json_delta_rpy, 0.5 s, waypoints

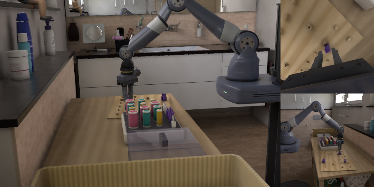R 607 -93 851, 0 0 -100, 67 75 0, 32. Base. Camera 703 1532 1256, -9 -97 -23, -99 10 -3

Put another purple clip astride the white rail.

{"arm": {"position": {"x": 1.0, "y": -0.4, "z": -27.6}}, "base": {"forward": -0.1, "left": 0.1, "turn_left": 0.0}}
